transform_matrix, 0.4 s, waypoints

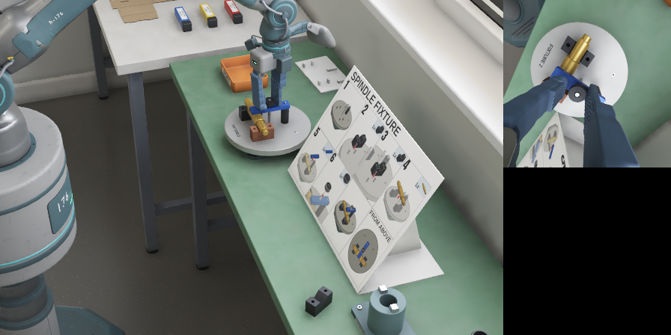R 610 317 114, -1 0 -100, 73 68 -1, 33. Base. Camera 756 -1378 1235, -9 78 -62, 99 12 0
matrix: -0.679 0.734 -0.007 0.610 0.734 0.679 -0.003 0.317 0.003 -0.007 -1.000 0.114; gripper: 0.033
base: 0.000 0.000 0.000

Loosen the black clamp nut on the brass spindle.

matrix: -0.218 0.976 0.000 0.613 0.976 0.218 -0.005 0.311 -0.004 -0.001 -1.000 0.114; gripper: 0.000
